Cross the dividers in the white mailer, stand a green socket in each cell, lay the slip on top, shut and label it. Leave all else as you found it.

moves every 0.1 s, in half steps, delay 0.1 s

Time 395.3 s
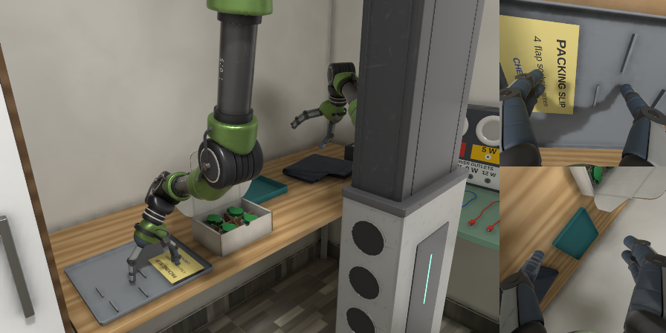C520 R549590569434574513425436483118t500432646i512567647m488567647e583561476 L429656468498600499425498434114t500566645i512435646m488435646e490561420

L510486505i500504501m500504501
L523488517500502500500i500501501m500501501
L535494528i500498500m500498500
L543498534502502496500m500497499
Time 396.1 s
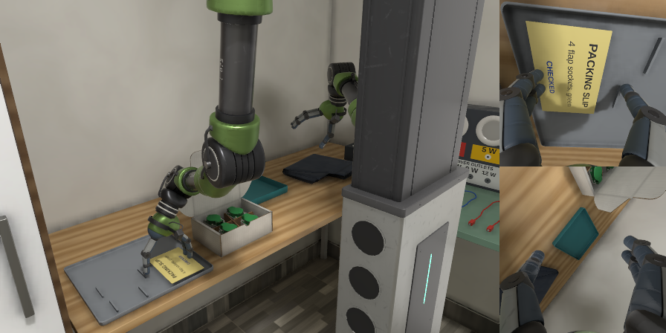C520 R549590569434574513425436483118t500432646i512567647m488567647e583561476 L439655476500600499424499435114t500566645i512435646m488435646e492561422

L516518512
L507522505t500498500i500501500m500501500
L503518500t500494500i500506500m500506500
L501512499
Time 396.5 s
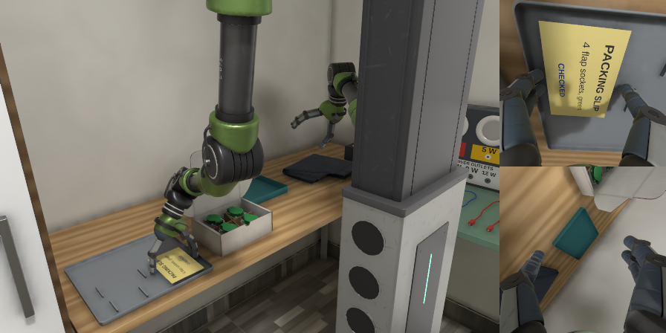C520 R549590569434574513425436483118t500432646i512567647m488567647e583561476 L441658478500600500424500435110t500564645i512437646m488437646e491560424

Lt500494500i500505500m500506500
Lt500494500i500506500m500506500
L500502497t500497501i500503501m500503501
Lt500495501i500505501m500505501
Lt500491502i500508502m500507502
Lt500490501m500508501
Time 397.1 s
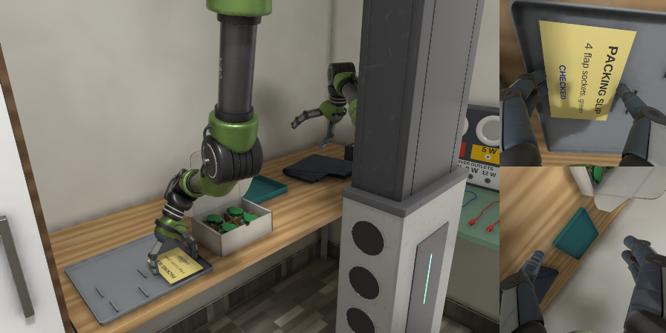C520 R549590569434574513425436483118t500432646i512567647m488567647e583561476 L441658478500600500424501435101t500559646i512441647m488441647e491560424

L500498497t500490501i500509501m500509501
L500480497
L500458497
L504434499500504500500
L511420498500510500500t500492500i500507500m500507500
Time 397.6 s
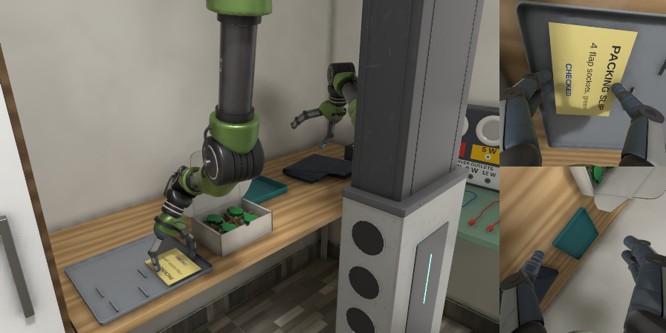C520 R549590569434574513425436483118t500432646i512567647m488567647e583561476 L440654478500600500424500435085t500550646i512448647m488448647e492561421

L529412496500530500500t500505499i500497499m500497499
L536424495500536500500
L529450496500530500500
L516476497
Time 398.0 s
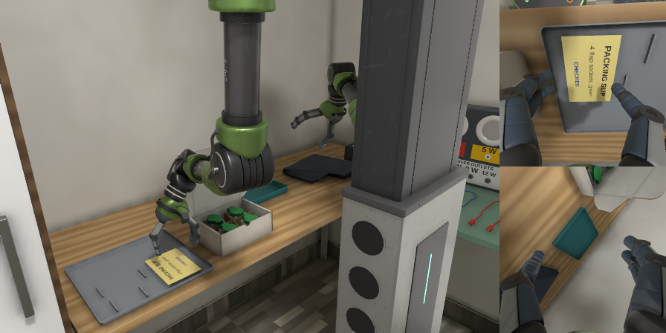C520 R549590569434574513425436483118t500432646i512567647m488567647e583561476 L445642478500600500415500448091t500554646i512446646m488446646e497562413

Li500499500m500499500
hold
hold
hold
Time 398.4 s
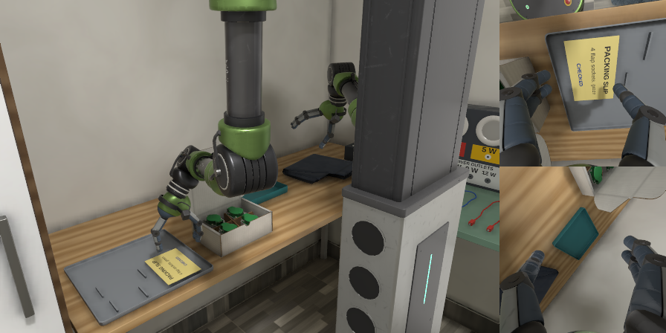C520 R549590569434574513425436483118t500432646i512567647m488567647e583561476 L445641478500600500413500450093t500555645i512445646m488445646e498562412

L495510497500494500500t500502500i500498500m500498500
L489520496500490500500t500511500i500490500m500490500
L480530496500484500500i500490500m500490500
L479534494500484500500
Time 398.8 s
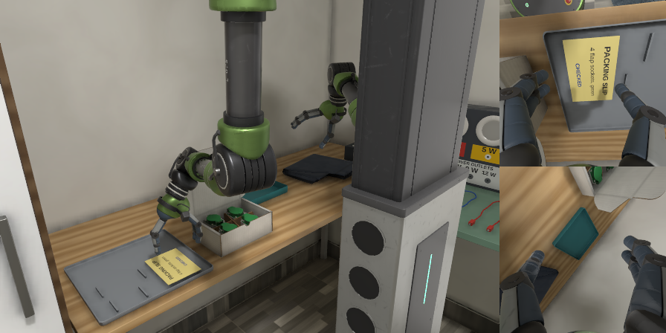C520 R549590569434574513425436483118t500432646i512567647m488567647e583561476 L444643477500600500416500446108t500563646i512438647m488438647e497562414

L478534496500482500500
L480534496500482500500
L480536496501484501500
L485538498501486501500
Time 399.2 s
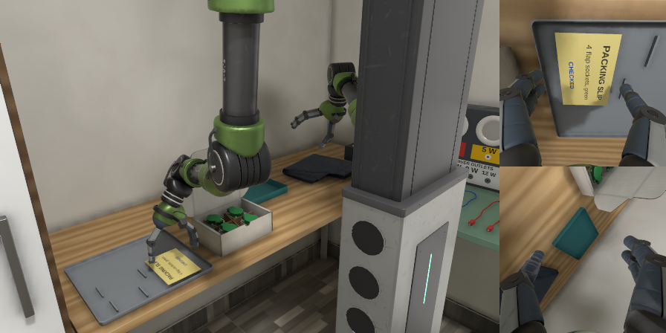C520 R549590569434574513425436483118t500432646i512567647m488567647e583561476 L440649477500600500421500438113t500566645i512436646m488436646e494561418

L489544496
L493544498500494500500
L497540497
L500532497t500496500i500505500m500505500
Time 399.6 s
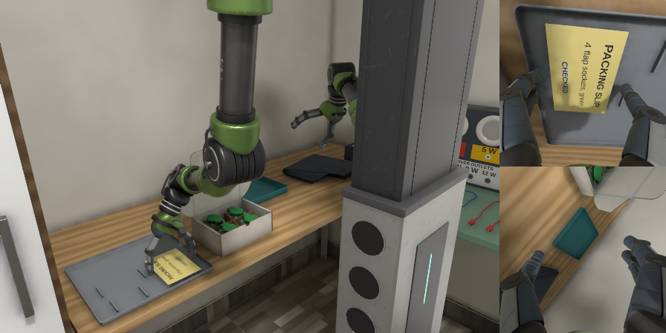C520 R549590569434574513425436483118t500432646i512567647m488567647e583561476 L439656477500600500424500435113t500566645i512436646m488436646e491560422

L501522499t500490500
Lt500495500i500505500m500505500
Lt500495500i500505500m500505500
Lt500499500i500502500m500502500
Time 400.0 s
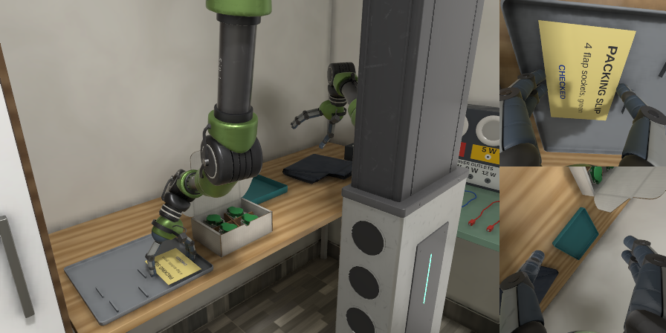C520 R549590569434574513425436483118t500432646i512567647m488567647e583561476 L439658477500600500424501435103t500560645i512440646m488440646e491560423

L500502497t500494501i500504501m500504501
Lt500490501i500506501m500506501
Lt500489502i500508502m500508502
Lt500489501i500509501m500509501
L500496497i500510501m500510501
L502488496
L500472497
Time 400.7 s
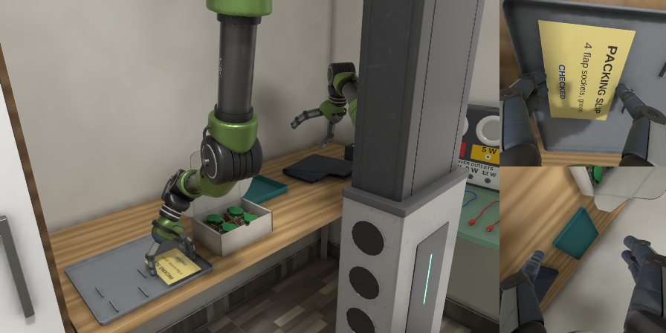C520 R549590569434574513425436483118t500432646i512567647m488567647e583561476 L439658477500600500424500435100t500558645i512441646m488441646e491560423

L500458497
L503444497500502500500t500504500i500498500m500498500
L507436496500506500500t500506499
L507448499t500506499
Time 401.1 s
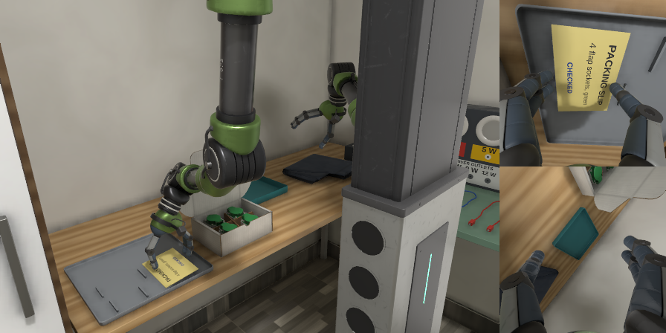C520 R549590569434574513425436483118t500432646i512567647m488567647e583561476 L439651477500600500423500436089t500553646i512447647m488447647e493561419

hold
hold
L501496499
hold
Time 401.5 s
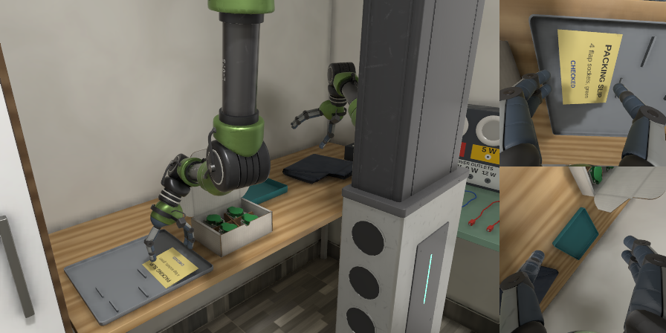C520 R549590569434574513425436483118t500432646i512567647m488567647e583561476 L440647477500600500422500437093t500556645i512445647m488445647e494561418

hold
L492508491501498499500t500498500i500501500m500501500
L481516485504496496500t500495500i500504500m500504500
L473524479506494495500t500495500
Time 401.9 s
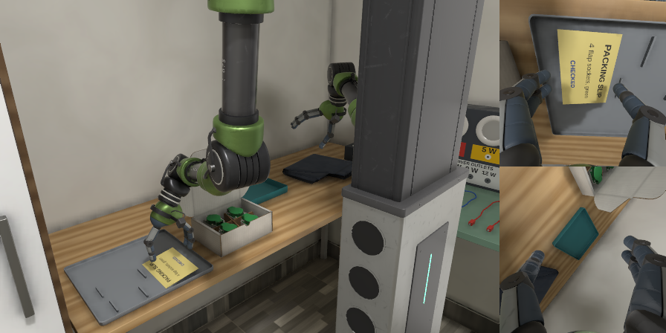C520 R549590569434574513425436483118t500432646i512567647m488567647e583561476 L439648476501600501423501436090t500554645i512446647m488446647e494561418

L471528480506494495500t500495500i500504500m500504500
L477528483504496496500t500496500i500504500m500504500
L485528489503498497500t500499500i500500499m500500499
L493528493t500495500i500503500m500503500
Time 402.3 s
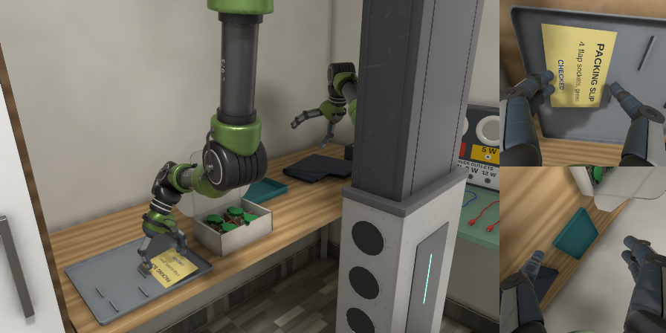C520 R549590569434574513425436483118t500432646i512567647m488567647e583561476 L435652473504600504425505435081t500549645i512451647m488451647e492561419

L499528496t500499500
L504524499t500496500i500503500m500503500
L510518505t500501500i500501500m500501500
L514510509501500499500
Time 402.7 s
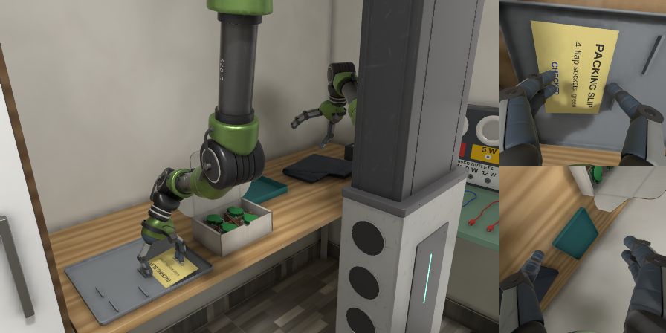C520 R549590569434574513425436483118t500432646i512567647m488567647e583561476 L435656473504600504425505435076t500546645i512453647m488453647e491561420

L516502512t500505500i500497500m500497500
L514492509t500514500i500487500m500489500
L511486506500500500500t500520499i500480499m500484500
L507484505499500501500t500514500i500485500
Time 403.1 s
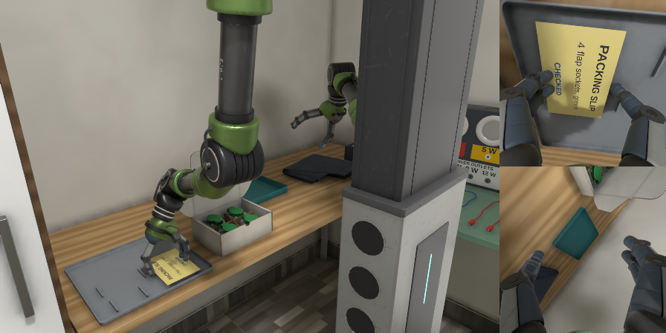C520 R549590569434574513425436483118t500432646i512567647m488567647e583561476 L437656475505600504425506435099t500559646i512442647m488444647e491561420

L507488505t500506500i500494500
L507492505497500503500
L507496505t500499500i500502500
L507496505
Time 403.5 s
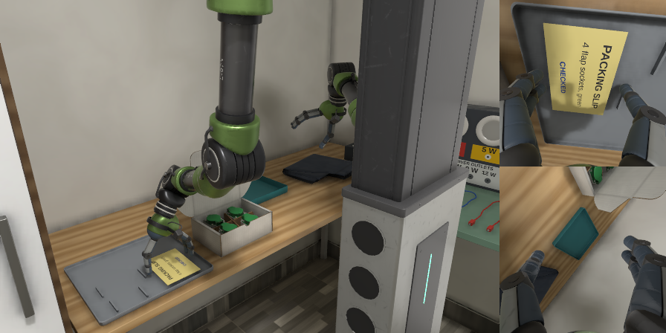C520 R549590569434574513425436483118t500432646i512567647m488567647e583561476 L438655476503600503425504434112t500565645i512436647m488437647e492561421

L507496505499500501500
L507496505498500504500
L505496503
L507496502497500503500
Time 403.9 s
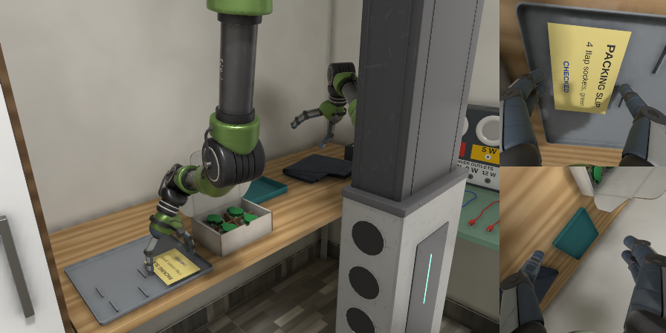C520 R549590569434574513425436483118t500432646i512567647m488567647e583561476 L439654477502600502424503434111t500565645i512437647m488437647e492561421

L507496502
L505496503499500501500
hold
hold
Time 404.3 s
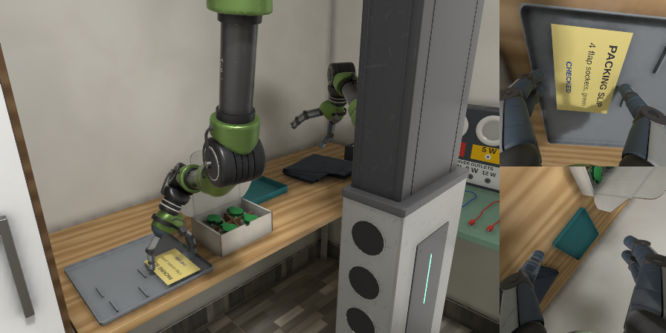C520 R549590569434574513425436483118t500432646i512567647m488567647e583561476 L440654478501600501425501434111t500565645i512437647m488437647e492561421

hold
L499508496
L498516494
L495522494
L496520496
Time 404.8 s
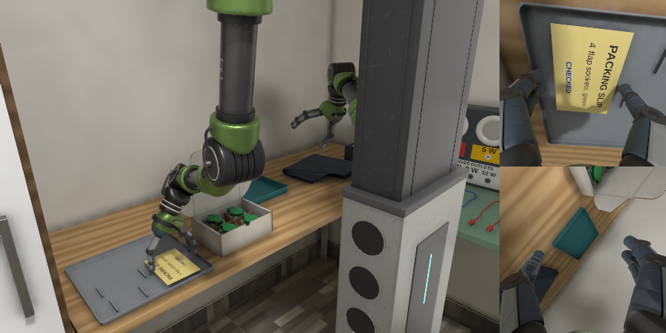C520 R549590569434574513425436483118t500432646i512567647m488567647e583561476 L439655477501600501425501434111t500565645i512437647m488437647e491560422

L497518497
L500514497
L500510497
hold
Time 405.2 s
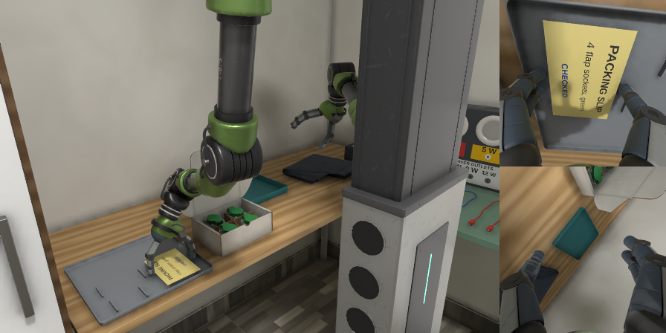C520 R549590569434574513425436483118t500432646i512567647m488567647e583561476 L439658477501600501425501434111t500565645i512437647m488437647e491560423

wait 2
Lt500495500i500504500m500504500
Li500505500m500505500
Lt500494500i500505500
Lt500495500i500505500m500505500
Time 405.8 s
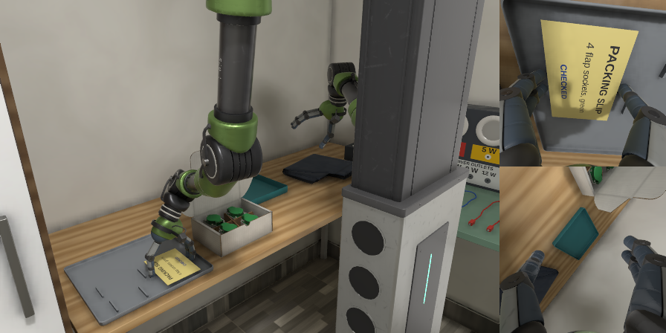C520 R549590569434574513425436483118t500432646i512567647m488567647e583561476 L439658477501600501425501434104t500561645i512441647m488440647e490560423

Lt500496501i500502501m500502501
Lt500495502i500503501m500503501
hold
Lt500493501i500505500m500505500
hold
hold
L501502499500500500500
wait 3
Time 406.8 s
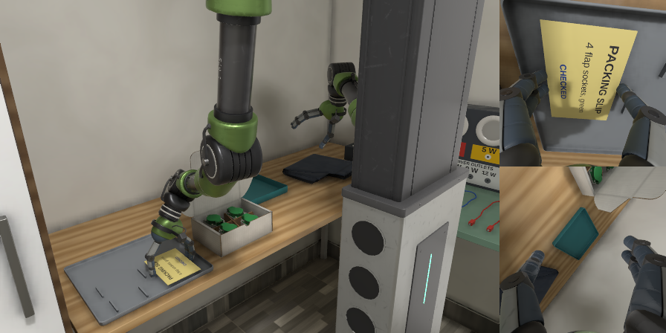C520 R549590569434574513425436483118t500432646i512567647m488567647e583561476 L439658477501600501425501434101t500560645i512442646m488442646e490560424

L501496499
L501492499t500494501i500503501m500503501
L501486499
L501482499t500495501
L500480497
L500484497
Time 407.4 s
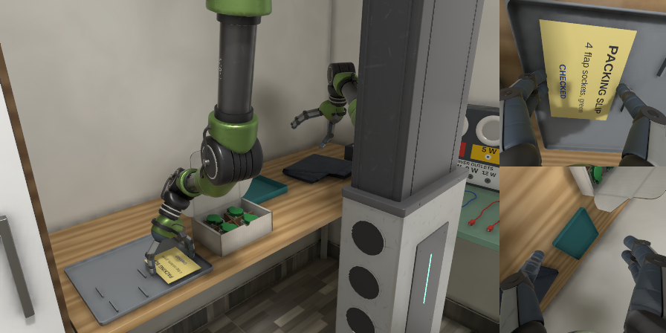C520 R549590569434574513425436483118t500432646i512567647m488567647e583561476 L439657477501600501424501434102t500560646i512441647m488441647e491560422

Lt500496500
hold
hold
L500498500
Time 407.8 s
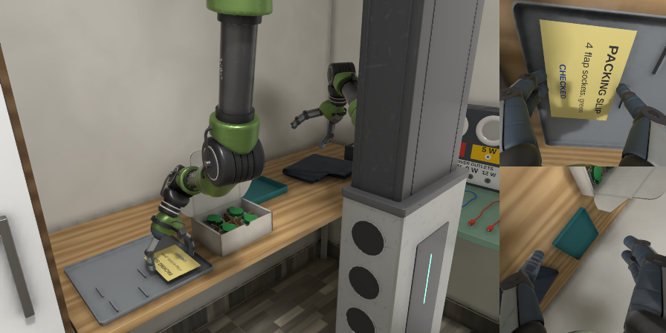C520 R549590569434574513425436483118t500432646i512567647m488567647e583561476 L439655477501600501425501434102t500560645i512441647m488441647e492561422

hold
hold
L501476499
L503454497500502500500
L511430498500510500500
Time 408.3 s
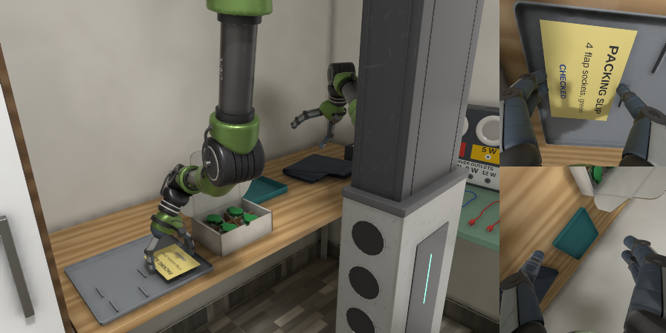C520 R549590569434574513425436483118t500432646i512567647m488567647e583561476 L439652477501600501424501435102t500560645i512441647m488441647e492561421

L524420497500524500500
L551414497500554500500
L574414499500584500500
L589420507500608500500
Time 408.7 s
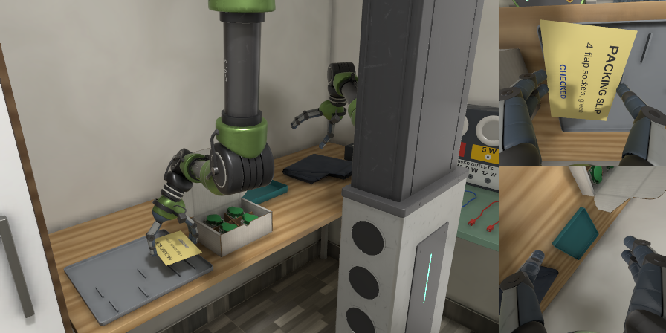C520 R549590569434574513425436483118t500432646i512567647m488567647e583561476 L445640477501600500412501453102t500560645i512441647m488441647e498562411

L589430520500620500500
L578448540500626500500
L563468559500626500500
L542488578500624500500
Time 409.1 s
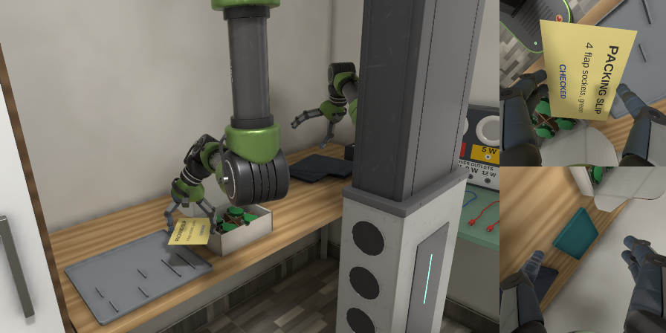C520 R549590569434574513425436483118t500432646i512567647m488567647e583561476 L458630482501600499402501518102t500560645i512441647m488441647e503561399

L527504588500616500500
L515510580503594500500
L508510563503570500500
L503508537503542500500
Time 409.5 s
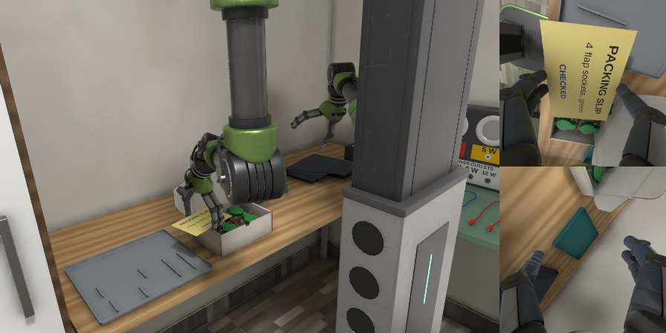C520 R549590569434574513425436483118t500432646i512567647m488567647e583561476 L461631495500600498426501567102t500560645i512441647m488441647e501561403

L502504520503522500500
L501502507501510499500
hold
hold
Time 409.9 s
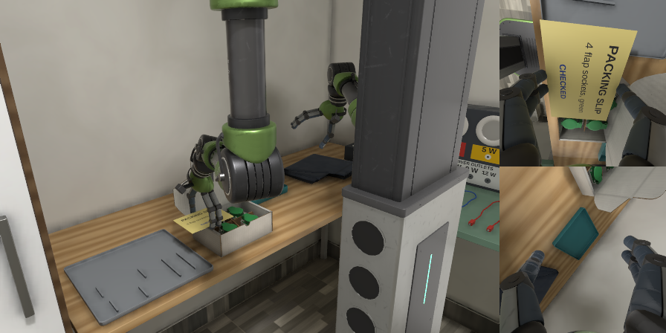C520 R549590569434574513425436483118t500432646i512567647m488567647e583561476 L461632498500600499433501575102t500560645i512441647m488441647e501562405

hold
hold
L515502514
L529504530
L545506548
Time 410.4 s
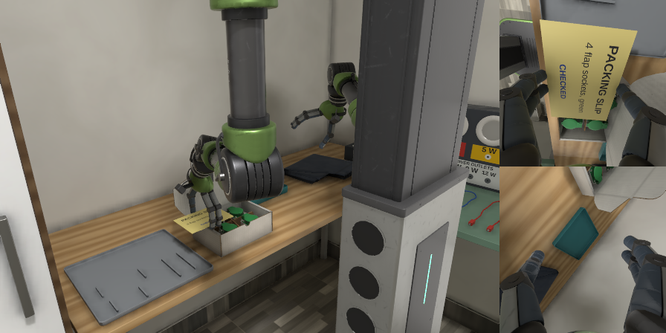C520 R549590569434574513425436483118t500432646i512567647m488567647e583561476 L462632499501600499434501575102t500560645i512441647m488441647e500562406

L555508559
L558508566
L561508569
L563508568500498500500
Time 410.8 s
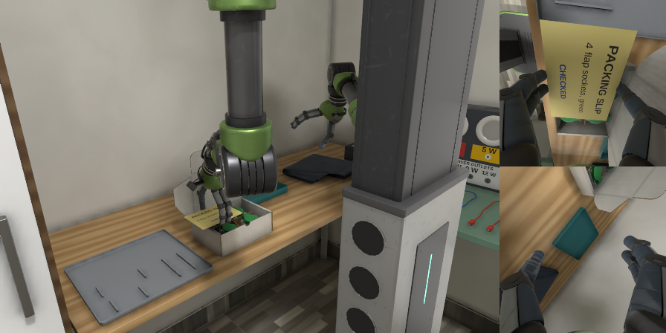C520 R549590569434574513425436483118t500432646i512567647m488567647e583561476 L470634508500600499434501575102t500560645i512441647m488441647e498562414

L560510565
L553514557
L542518548
L528524534
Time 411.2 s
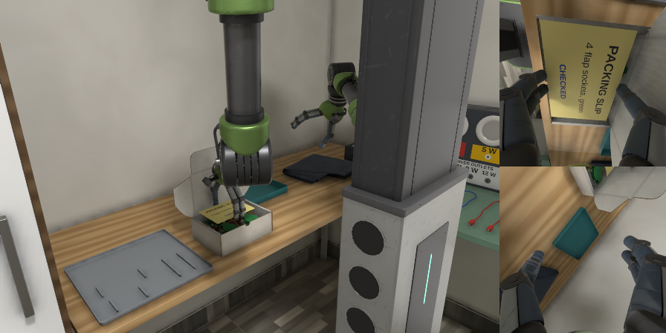C520 R549590569434574513425436483118t500432646i512567647m488567647e583561476 L479636519500600499433501574102t500560645i512441647m488441647e498561423

L516530521
L505532509
L501530501
L500528500
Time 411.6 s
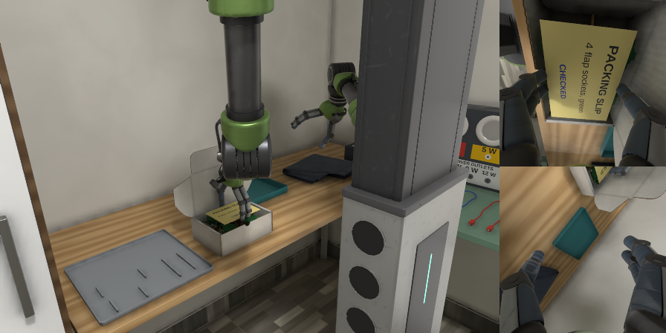C520 R549590569434574513425436483118t500432646i512567647m488567647e583561476 L482640522500600498433501574102t500560645i512441647m488441647e498560427

L500526497
L500520497
hold
hold
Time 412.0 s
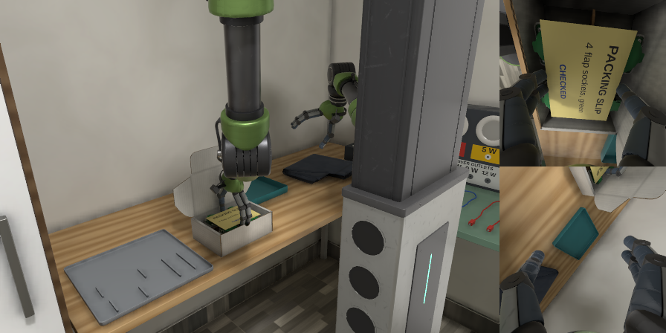C520 R549590569434574513425436483118t500432646i512567647m488567647e583561476 L482644522500600499433501574102t500560645i512441647m488441647e498560429

hold
hold
R485500484501494501500 Lt500498500i500502500m500502500
R468502467504488502500 L500496497t500499500i500500501m500500501
R445504444505480503500 L500480497t500501500i500498500m500498500
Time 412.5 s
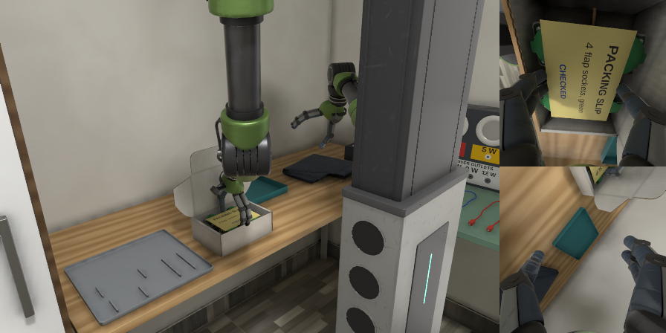C520 R548591568434574512425436482118t500432646i512567647m488567647e583561475 L482645523500600499433501574102t500560645i512441647m488441647e498560429

R427504426508474503500 L502462496t500503500i500497500m500497500
R415504413508470503500 L506442492
R407506404510468505500 L507430483500498497500i500499500m500499500
R404506404510466505500 L501420465501492492500t500506501i500494500m500494500
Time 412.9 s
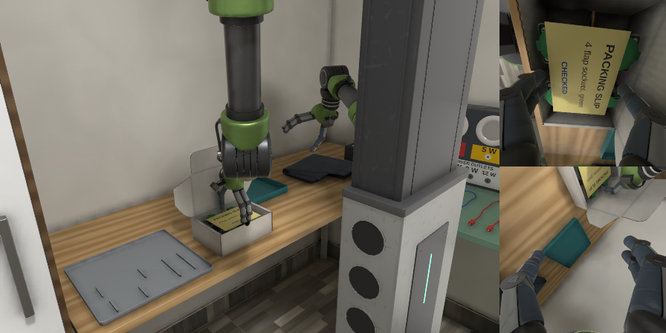C520 R537591557432573506429436469118t500432646i512567647m488567647e587560467 L482639522500600499433501574107t500563645i512438647m488438647e498560426

R402508402510464505500 L489414446503482482500i500495500m500495500
R404506404510464505500 L465414421506466471500
R404506404510464505500 L443416406507454459500t500501500
R405506405511466506500 L422418400509446452500
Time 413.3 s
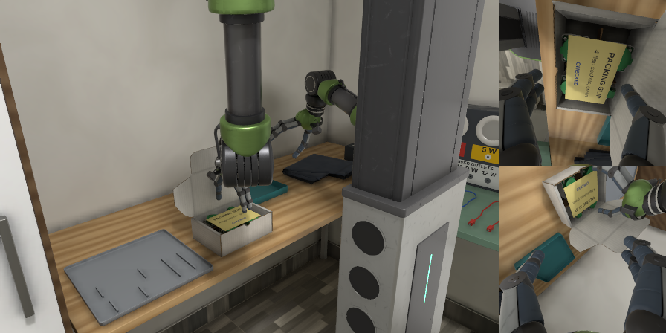C520 R521593542430571496438437453118t500432646i512567647m488567647e594559463 L480626514511599502425507566118t500568646i512433647m488433647e498562414

R409506410510468505500 L408420405510442448500
R424506423507472505500 L394420417510442448500
R441504440505478503500 L387422429509442450500
R464502462 L379424445509444450500
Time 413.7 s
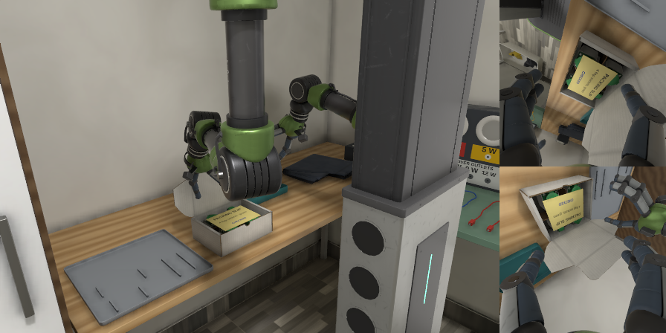C520 R507594528430570488448438441118t500432646i512567647m488567647e600559466 L466613500535592515413527541118t500568646i512433647m488433647e500562407

L374426457509444452500
L369430469507448454500
L372436477507450456500
L389446483506460465500
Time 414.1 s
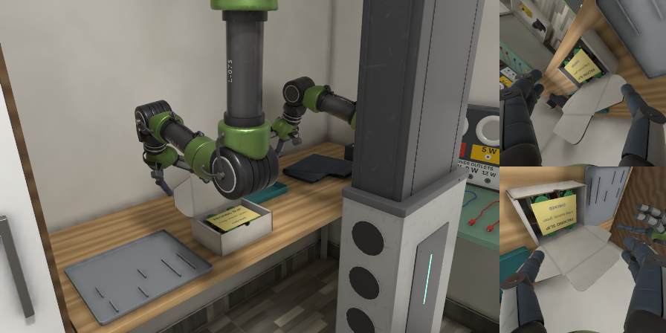C520 R504594525430570486451439438118t500432646i512567647m488567647e600559467 L447601493552579532414549517118t500568646i512433647m488433647e493561415

L414458488506468473500
L448472493502480485500
L475484496501490492500
hold
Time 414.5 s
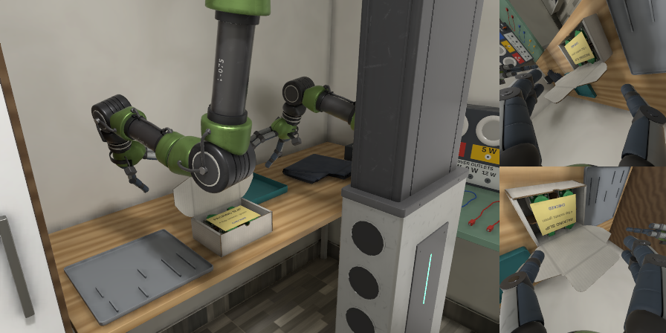C520 R504594524430570486451439438118t500432646i512567647m488567647e600559467 L433595492556570544421561504118t500568646i512433647m488433647e486560418

hold
hold
hold
hold
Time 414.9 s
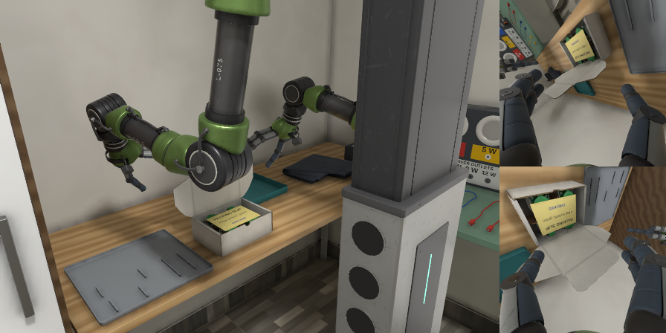C520 R504594524430570486451439438118t500432646i512567647m488567647e600559467 L433594492557570544421562504118t500568646i512433647m488433647e485560419

B500499501
B499493506
B497481516
L506498500 B495466527
B494454538
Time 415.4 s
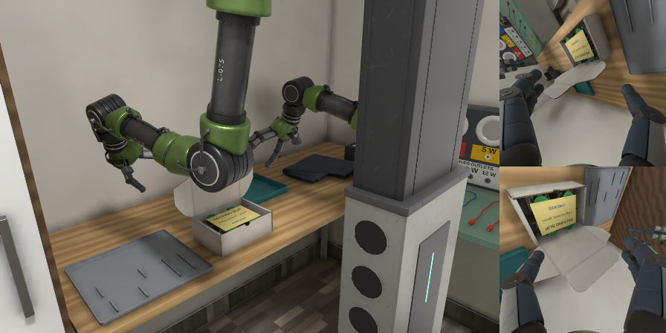C520 R504594525431570484453439436118t500432646i512567647m488567647e605559473 L434595490556569546421562502118t500568646i512433647m488433647e492560420

R514500506500500503500 B494445545
B494439549
B493437550
B493441549
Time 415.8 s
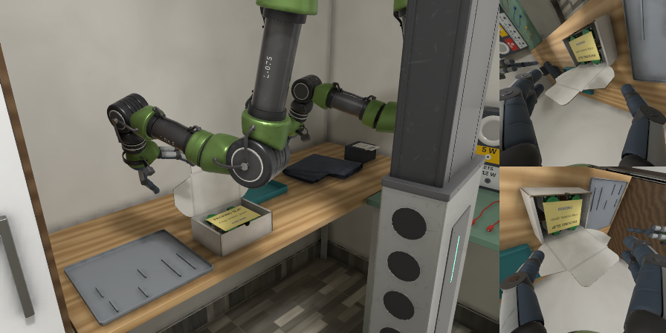C520 R513594532432569475462438431118t500432646i512567647m488567647e618558493 L448594489549570552421561491118t500568646i512433647m488433647e513560426

B494448545
B496457537
B497468526
B498483514
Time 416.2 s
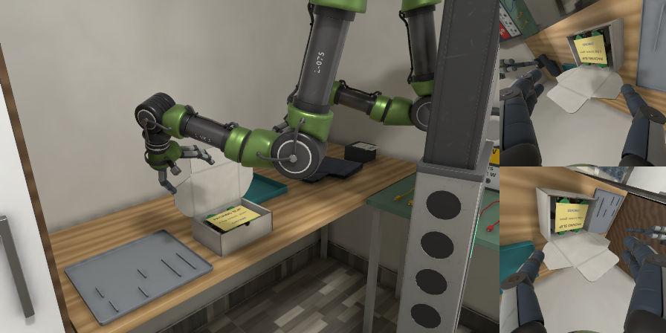C520 R518594539436569467471438427118t500432646i512567647m488567647e626559511 L458594488542570558423561482118t500568646i512433647m488433647e529560433

hold
hold
hold
hold
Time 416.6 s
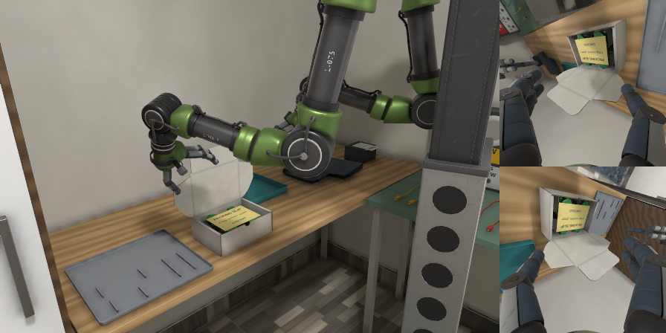C520 R517594540437570466472438426118t500432646i512567647m488567647e626558513 L458594488541570559424562481118t500568646i512433647m488433647e530560433

hold
hold
hold
hold
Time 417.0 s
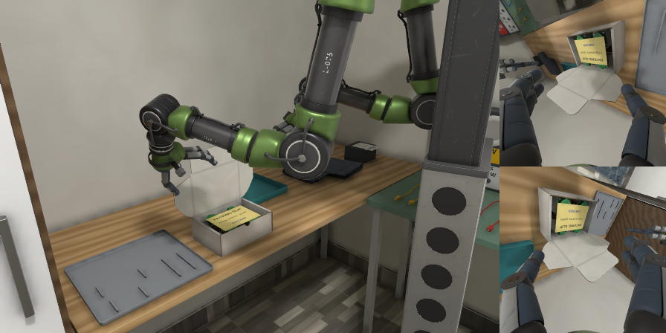C520 R518594540437569466472438426118t500432646i512567647m488567647e627558512 L459594488541570559424561481118t500568646i512433647m488433647e530560433

hold
hold
hold
hold
